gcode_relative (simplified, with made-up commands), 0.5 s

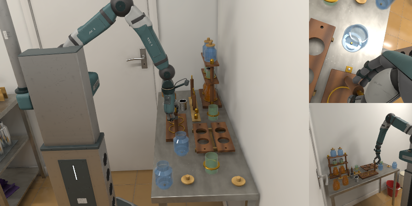R 104 -474 157, 54 -26 -80, -72 34 -60, 24, tips 14 27 124, 24 64 124, 5 69 125. Base. Camera -1187 -505 847, 90 9 -43, 6 -99 -9

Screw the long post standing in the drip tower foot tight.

G91 G1 X1.1 Y1.4 Z-0.1 A0.1 B0.0 C-43.2 S9.3
